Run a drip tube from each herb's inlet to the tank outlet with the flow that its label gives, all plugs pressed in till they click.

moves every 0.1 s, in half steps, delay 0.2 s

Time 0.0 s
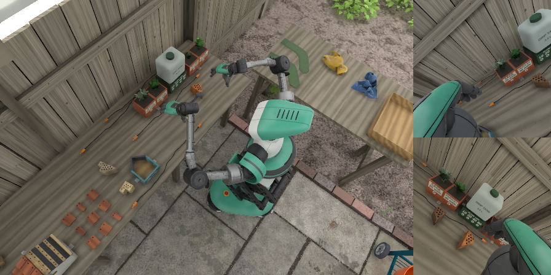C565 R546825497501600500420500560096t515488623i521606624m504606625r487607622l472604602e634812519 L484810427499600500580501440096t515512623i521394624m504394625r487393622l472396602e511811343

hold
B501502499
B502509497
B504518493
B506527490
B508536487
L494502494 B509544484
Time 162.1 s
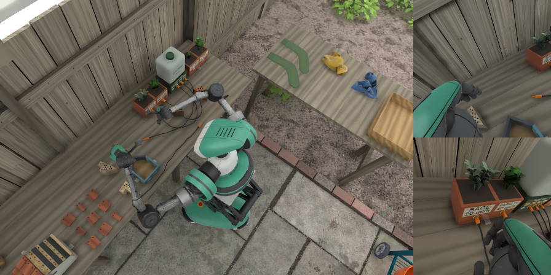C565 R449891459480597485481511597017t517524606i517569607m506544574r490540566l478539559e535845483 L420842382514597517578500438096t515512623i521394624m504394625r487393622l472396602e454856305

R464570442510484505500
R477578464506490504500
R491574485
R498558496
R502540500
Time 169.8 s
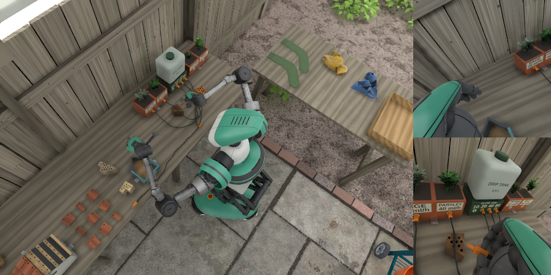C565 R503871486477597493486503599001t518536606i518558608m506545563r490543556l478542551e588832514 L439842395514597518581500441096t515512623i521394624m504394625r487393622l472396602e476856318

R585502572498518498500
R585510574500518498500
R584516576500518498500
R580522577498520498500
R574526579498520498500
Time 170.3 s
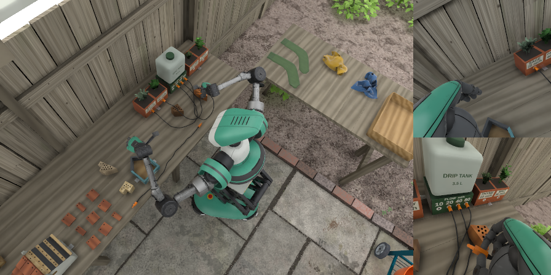C565 R526871504477597495503505600001t518536606i518558608m506545563r490543556l478542551e613842519 L439842395514597518581500441096t515512623i521394624m504394625r487393622l472396602e476856318

R568526583500518498500
R564528588500518500500
R559528590498518500500
R553528594498518500500i507472474
R545528597500518500500
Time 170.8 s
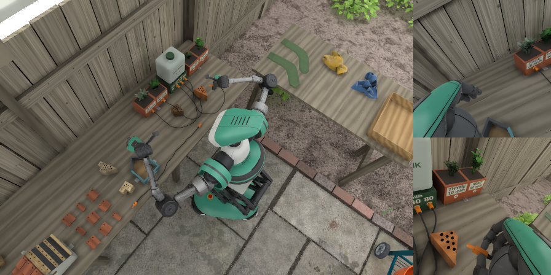C565 R545878525477597497519508598000t518536606i518558608m506545563r490543556l478542551e633856515 L439842395514597518581500441096t515512623i521394624m504394625r487393622l472396602e476856318

R537530600500520500500
R529532600500520500500
R517536601500518500500
R507542600498518500500
R495546599498520502500
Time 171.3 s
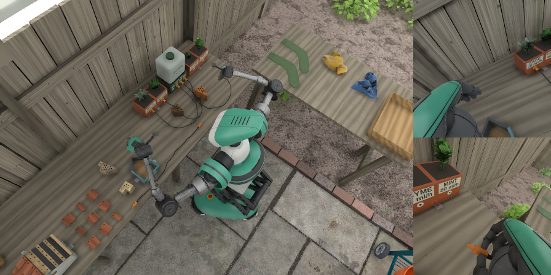C565 R556886551476597499535510593001t518536606i518558608m506545563r490543556l478542551e639861512 L439842395514597518581500441096t515512623i521394624m504394625r487393622l472396602e476856318

R485550597500520502500
R473554594500518502500e448484526
R466554589500518502500e436480527
R463548577500516502500t502524484i507472473
R466542563500514502500
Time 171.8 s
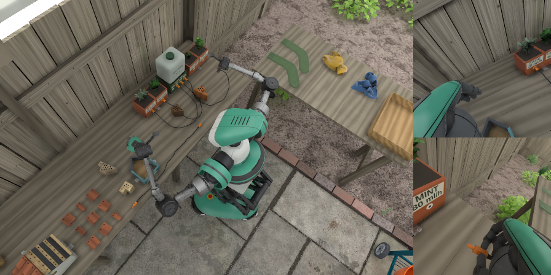C565 R554900577476597500550512586001t518536606i518558608m506545563r490543556l478542551e628858518 L439842395514597518581500441096t515512623i521394624m504394625r487393622l472396602e476856318

R471532546502510502500
R478520532502506502500
R487510515
hold
R498498498500502500500
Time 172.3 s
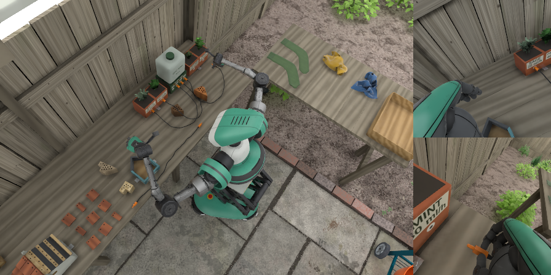C565 R549909591475597503558513580001t518536606i519558608m506545563r490543556l478542551e616857521 L439842395514597518581500441096t515512623i521394624m504394625r487393622l472396602e476856318

hold
hold
hold
hold
R485500509
R467502520
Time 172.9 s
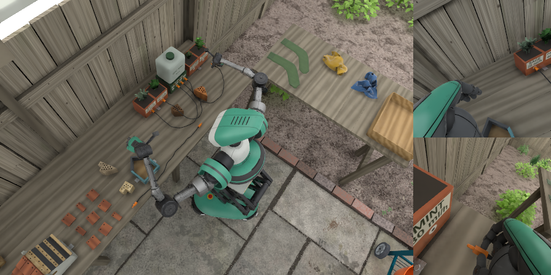C565 R548909591475597503559513580001t518536606i519558608m506545563r490543556l478542551e616857521 L439842395514597518581500441096t515512623i521394624m504394625r487393622l472396602e476856318

R452506529500502500500
R448508532
R458510527
R471510520
R483506513502500500500
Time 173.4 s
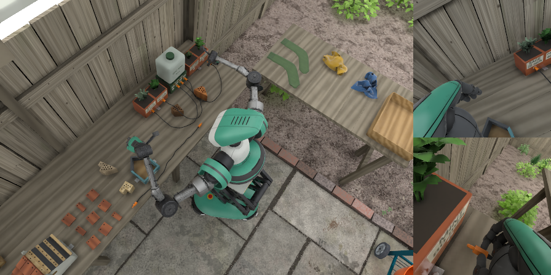C565 R538910598476597503560513579001t518536606i519558608m506545563r490543556l478542551e601857523 L439842395514597518581500441096t515512623i521394624m504394625r487393622l472396602e476856318

R489502509
R492500507
R492498505
R492498507
R492498505
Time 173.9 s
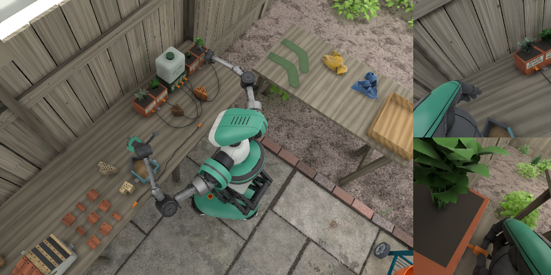C565 R534912601476597504560512579001t518536606i519558608m506545563r490543556l478542551e595858522 L439842395514597518581500441096t515512623i521394624m504394625r487393622l472396602e476856318

hold
R498500500t502524485i507472472
R498500500
hold
hold
